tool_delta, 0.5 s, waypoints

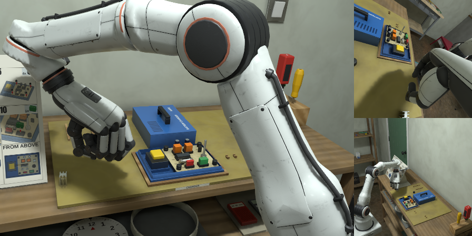R -134 424 676, 1 100 -1, 99 -1 -11, 6, tips 24 47 154, 25 87 156, 9 61 105, -14 57 94, -30 56 85. Base. Camera 1310, 4 41 91, 100 -9 0

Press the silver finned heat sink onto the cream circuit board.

R465425513500501462500t500501500i500499500m500500500r500500500l500500499 B500500500
